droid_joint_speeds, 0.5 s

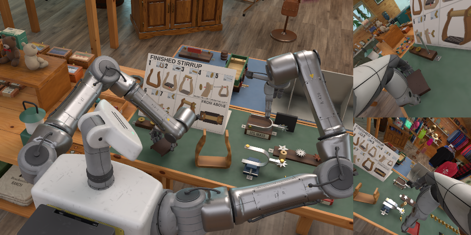R joints 77 84 -34 97 -95 93 -148, 574 -353 401, 0 0 -100, 100 0 0, 104, tips 9 -10 133, 25 112 135, 7 113 135, -11 113 131. L joints 105 23 -110 102 87 -87 163, 618 31 55, 1 0 -100, -40 -92 0, 63, tips 12 -10 134, 25 -89 135, 7 -89 135, -11 -90 131. Torso joints 723. Base. Camera -523 -393 1183, 74 25 -63, 34 -94 3

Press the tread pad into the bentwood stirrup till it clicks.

[0.00, 0.00, 0.00, 0.00, 0.00, 0.00, 0.00, 0.00, 0.000, 0.000, 0.000, 0.000, 0.000, 0.000, 0.000, 0.000, 0.000, 0.000, 0.000, 0.000, 0.09, -0.05, -0.02, 0.43, -0.32, 0.11, -0.07, 0.54, -0.001, 0.002, 0.001, -0.001, -0.001, 0.000, -0.001, 0.002, 0.000, 0.000, 0.000, 0.000, 0.000, 0.000, 0.000, 0.000]
